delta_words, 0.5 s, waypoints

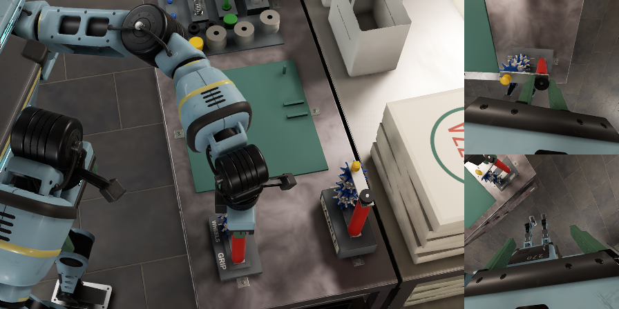R -232 930 461, 0 100 0, -21 0 -98, 110. L 18 1159 546, 0 100 1, 2 1 -100, 27. Base. Camera 1334, 0 86 52, 100 0 0

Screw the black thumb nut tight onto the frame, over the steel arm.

R right 0 tipaway 0 L up 1 cw 62 close 27 B500500500
